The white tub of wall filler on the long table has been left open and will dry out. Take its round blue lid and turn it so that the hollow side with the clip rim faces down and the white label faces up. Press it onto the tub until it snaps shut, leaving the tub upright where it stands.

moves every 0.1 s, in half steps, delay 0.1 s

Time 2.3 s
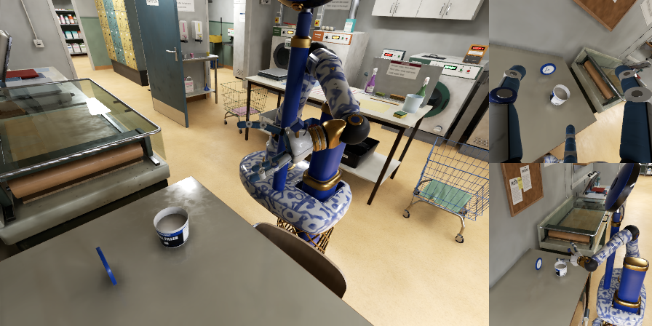C533 R508574372405530495493496600142t500418647i571541647m429541647e559528452

hold
R506498501497500497500
R517496502494498491500
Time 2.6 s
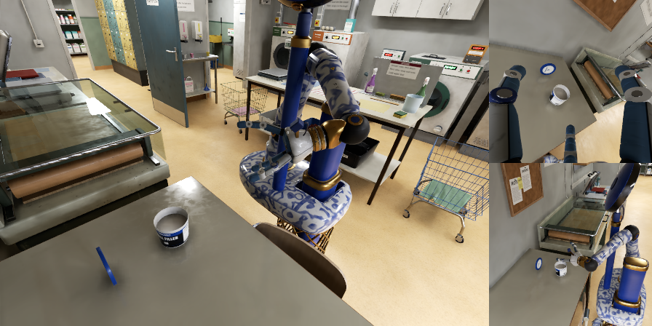C533 R508574372405531495493496600142t500418647i571541647m429541647e559528452

R538492506489496478500
R559486510482492465500e477484544
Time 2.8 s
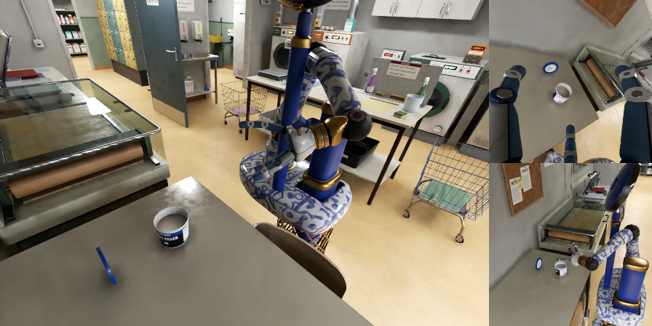C533 R510573372407535493492499600142t500418647i571541647m429541647e559527453

R581480515475488452500e467480563
R597472522473486440500e470478578
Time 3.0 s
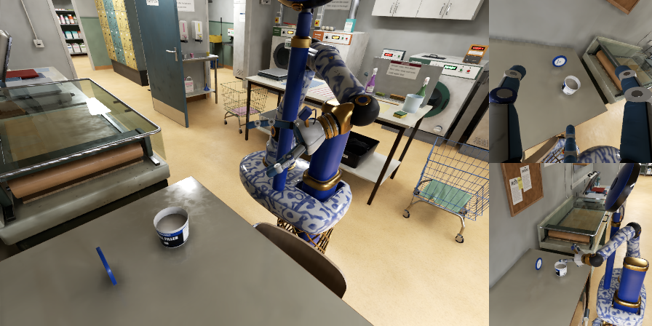C533 R518572373413548486489509599142t500418647i571541647m429541647e557525458

R607464532469484433500
R607456540469484431500
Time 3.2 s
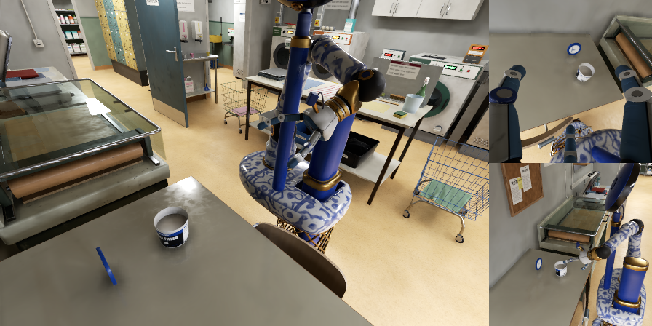C533 R530570375428564475487523597142t500418647i571541647m429541647e553523466

R602450547469484431500
R594442557469486433500
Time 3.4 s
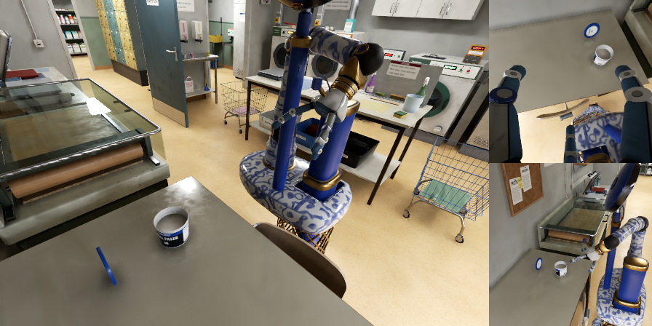C533 R542565379448576462489538592142t500418647i571541647m429541647e552521478

R589436569469486443500
R583434578470488455500
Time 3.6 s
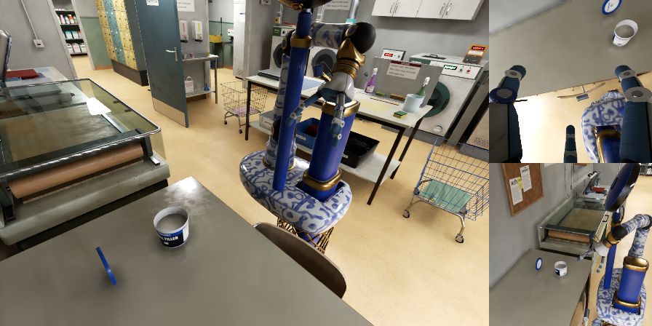C533 R553559385468581450495551586142t500418647i571541647m429541647e550522490

R578436585470490468500
R571440591471492480500
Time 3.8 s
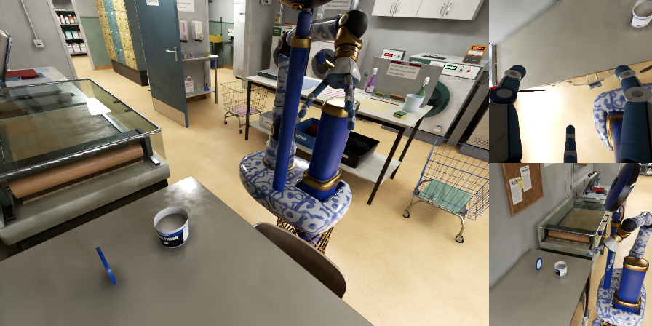C533 R563551394482578440499561579142t500418647i571541647m429541647e548524503

R561442601471498488500
R551444610472502496500
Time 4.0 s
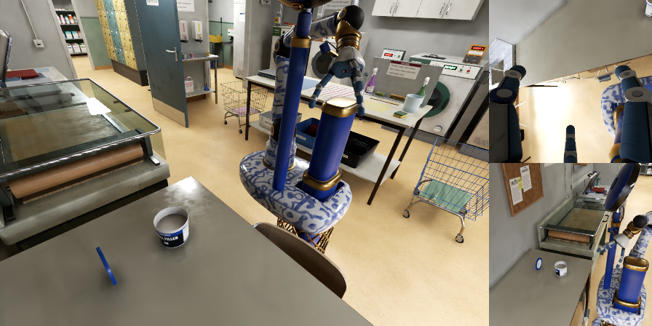C533 R570545404488571431502570571142t500418647i571541647m429541647e546527514

R530448616475510499500
R506452622479520496500
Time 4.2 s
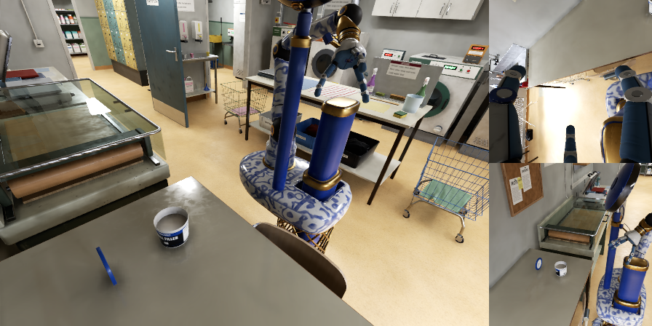C533 R575538416487563424503577563142t500418647i571541647m429541647e546533525

R482458623480532494500
R463466619481542496500
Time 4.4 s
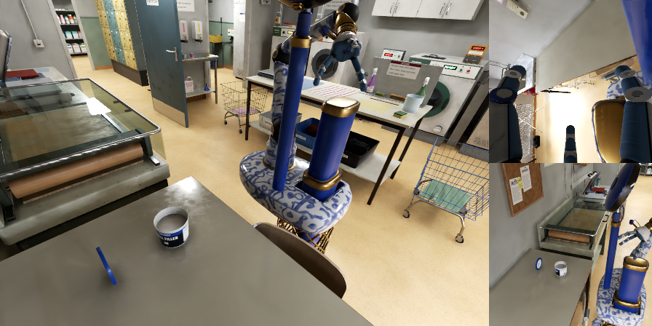C533 R575533429481557420510582556142t500418647i571541647m429541647e547539534

R447472612483552496500
R431478605486562493500
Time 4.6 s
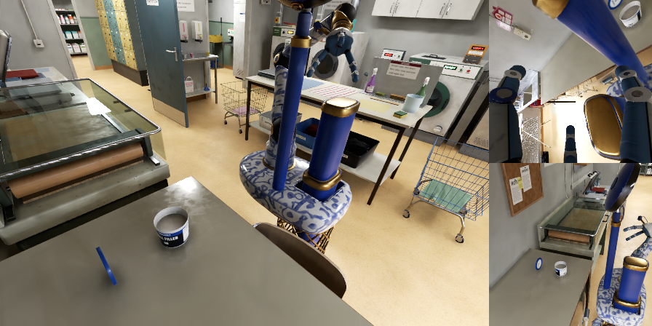C533 R570529442469551420520586547142t500418647i571541647m429541647e551546542

R416488592489568488500
R403496579492572481500
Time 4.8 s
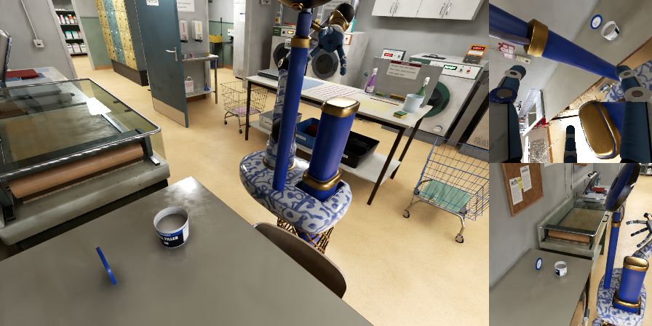C533 R562527453453548426533587536142t500418647i571541647m429541647e557552548

R391504563491574477500
R381512545491572477500
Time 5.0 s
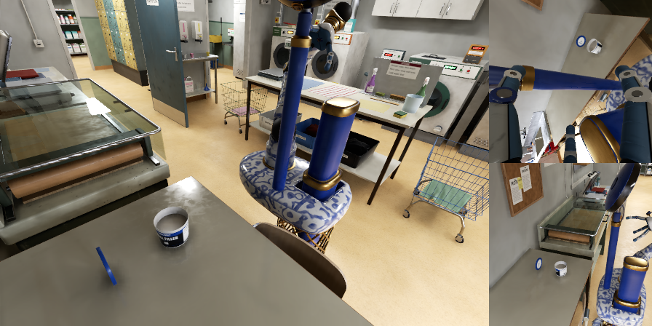C533 R551527462439550439548585522142t500418647i571541647m429541647e564556549

R374522522487564478500
R372530497483556479500
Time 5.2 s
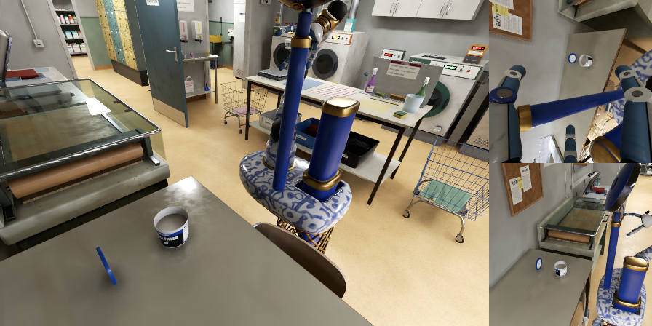C533 R537529466430554453559581505142t500418647i571541647m429541647e570557549

R376534476480548484500
R381538454477538491500e512474473
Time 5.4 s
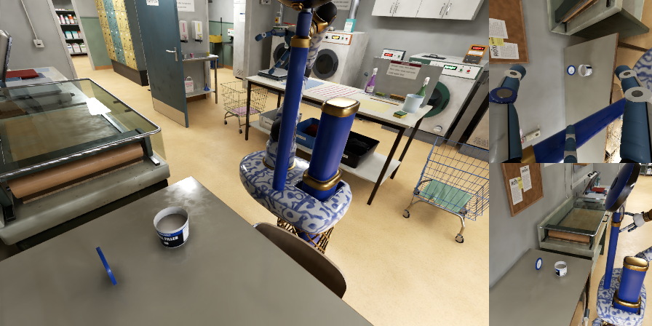C533 R523533466426556463564576487142t500418647i571541647m429541647e574556547

R387542443477528497500
R391544434478520501500
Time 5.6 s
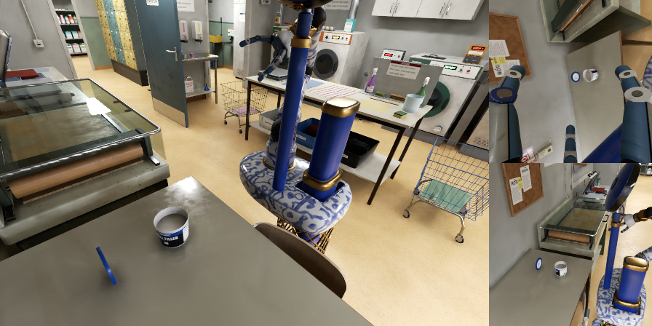C533 R511537460423556468564572473142t500418647i571541647m429541647e575553543

R396546429480516504500
R400550426483512508500
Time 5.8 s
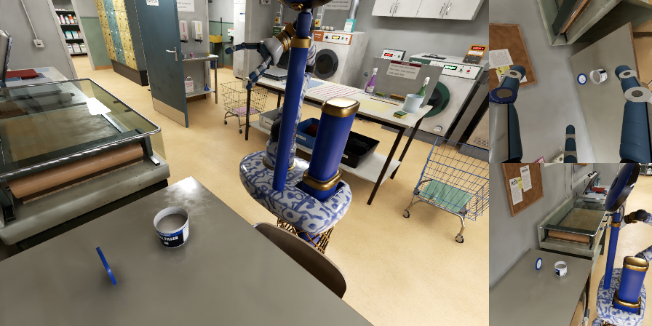C533 R499542453421553469561570463142t500418647i571541647m429541647e576549540

R403554423488506509500e492450444
R407554422494502511500e483444432
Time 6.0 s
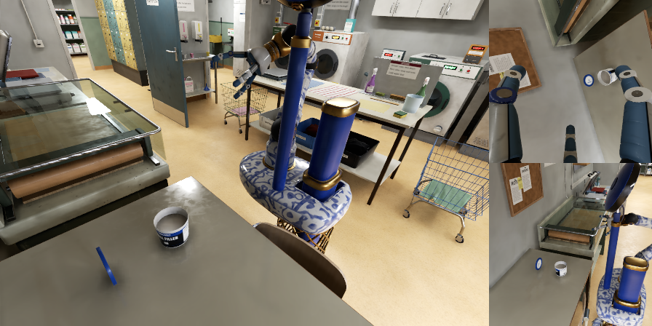C533 R488548445418549470558569457142t500418647i571541647m429541647e576544533

R411558419501496512500
R418564414509490512500
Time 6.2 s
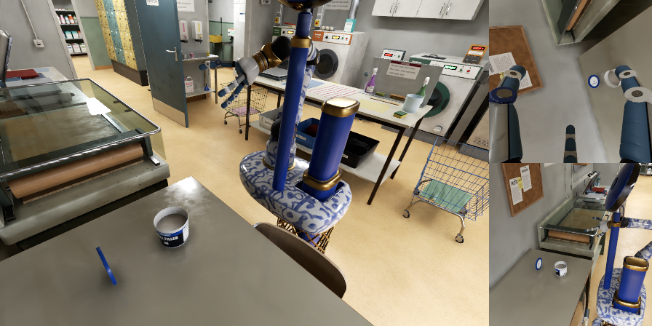C533 R478553436417546470555571456142t500418647i571541647m429541647e574538526

R425568412517484513500
R433572408523480511500
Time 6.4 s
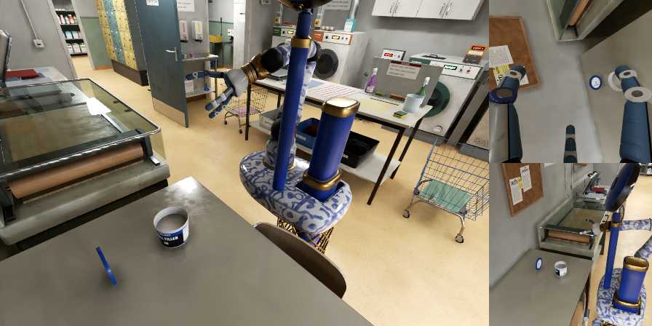C533 R469560427416544468554575462142t500418647i571541647m429541647e571531516

R439576409529474510500
R443580408530470508500
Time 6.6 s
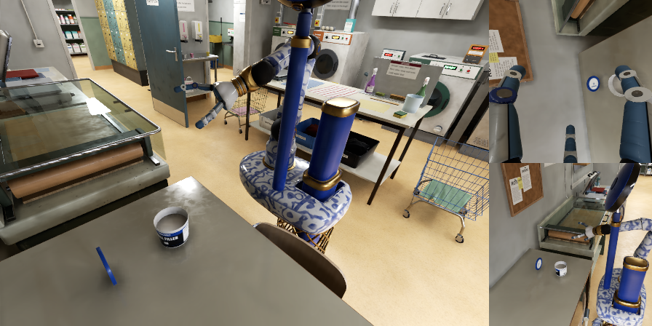C533 R463568417417544466553580473142t500418647i571541647m429541647e566526504

R443580408532468505500
R445582410531468503500
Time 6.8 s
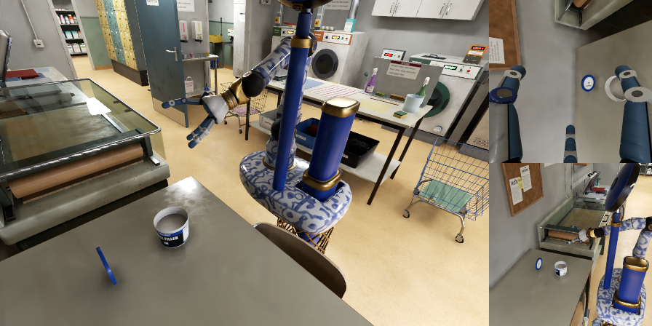C533 R456577407420547462554584489142t500418647i571541647m429541647e559523493

R447584409528466504500
R448582411526466505500
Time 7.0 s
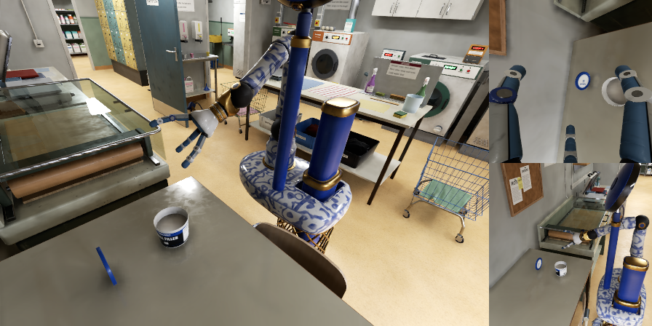C533 R451586397424551458553584506142t500418647i571541647m429541647e549521482

R448584413523468503500
R446584413519470504500e417532410
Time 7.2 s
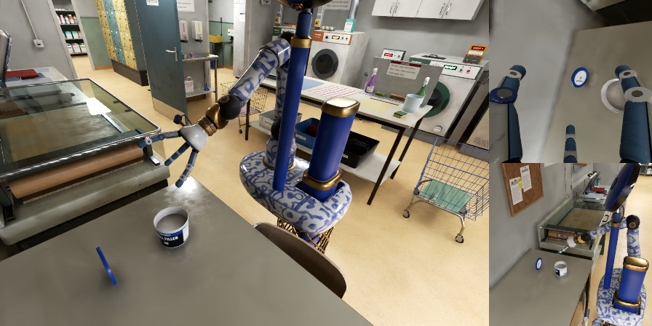C533 R445595387429554454551584520142t500418647i571541647m429541647e540523472

R444584414513474505500
R444584414510476506500
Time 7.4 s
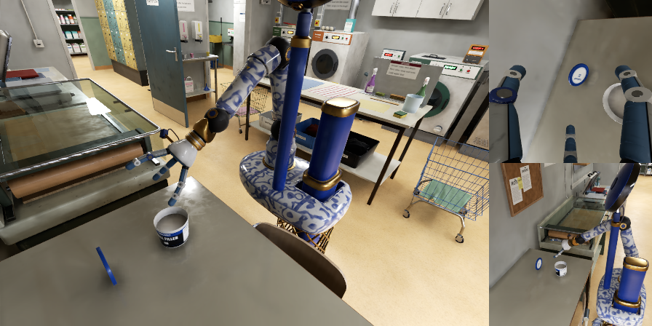C533 R439604377434556451547583531142t500418647i571541647m429541647e531526462

R441584417503480505500
R439584417497486505500
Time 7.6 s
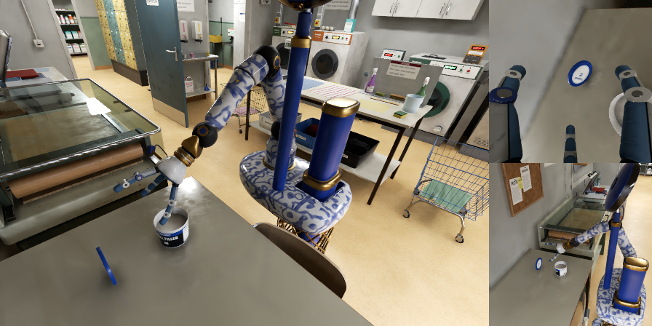C533 R433614368437557447543582538142t500418647i571541647m429541647e520532454

R441576429495492505500
R451564445493496506500
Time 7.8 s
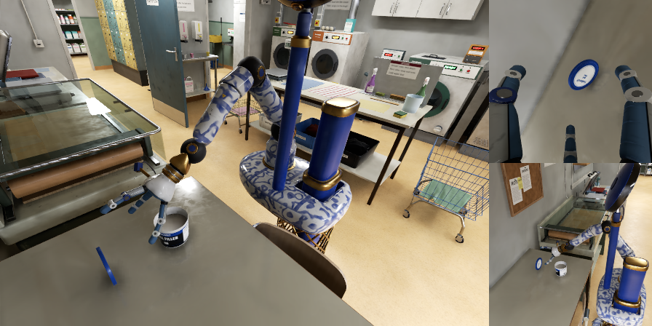C533 R427623359438556444540583538142t500418647i571541647m429541647e508540449

R465546461493498504500
R476530476495500503500
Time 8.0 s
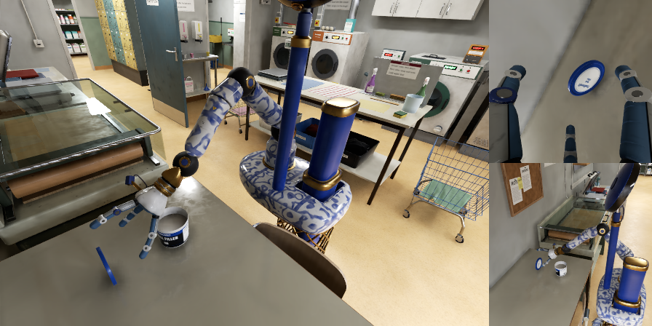C533 R422629354438553442538585537142t500418647i571541647m429541647e500548446

R487516488
R495506497498500500500
